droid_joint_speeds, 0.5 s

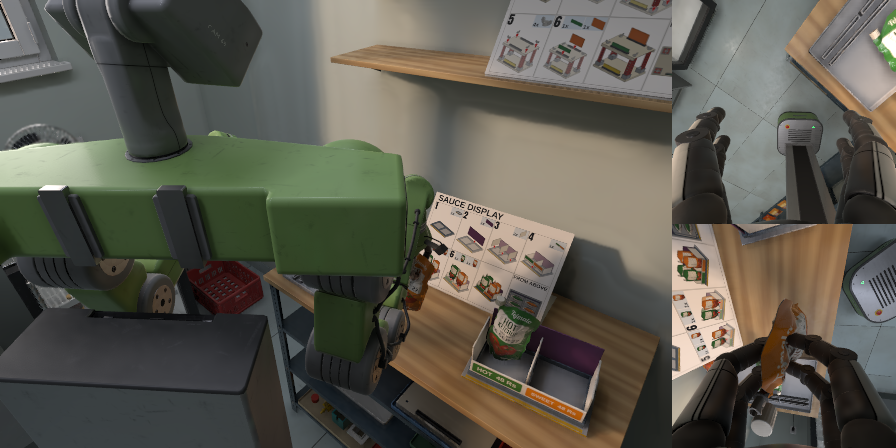R joints 17 -10 54 84 111 159 -49, 489 -324 243, 19 -5 -98, -78 60 -18, 2, tips 19 -7 145, 18 12 145, -18 8 145, -18 -10 145. L joints -3 21 66 22 125 141 -142, 612 172 279, 0 0 -100, 0 -100 0, 126, tips 18 74 147, 18 -74 147, -18 -74 147, -18 74 147. Torso joints 828. Base. Camera -360 -237 931, 83 11 -54, 9 -99 -5

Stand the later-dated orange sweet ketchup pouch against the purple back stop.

[0.56, -0.26, 0.28, 0.00, 0.07, -0.07, -0.57, 1.00, 0.000, 0.002, 0.000, 0.000, -0.002, -0.001, 0.000, 0.000, 0.000, 0.000, 0.000, 0.000, 0.00, 0.00, -0.01, 0.00, 0.00, 0.00, 0.00, 0.00, 0.000, 0.000, 0.000, 0.000, 0.000, 0.000, 0.000, 0.000, 0.000, 0.000, 0.000, 0.000, 0.000, 0.000, 0.000, 0.000]
